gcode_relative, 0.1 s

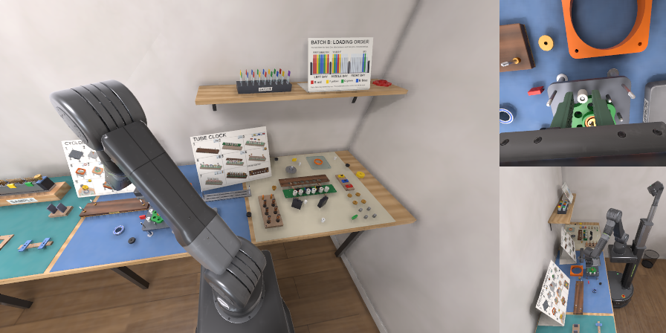R 431 332 83, 0 0 -100, -2 -100 0, 26. Base. Head -9 41. Camera -86 -10 723, 74 -11 -66, -15 -99 0

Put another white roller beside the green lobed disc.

G91 G1 X0.1 Y0.0 Z3.1
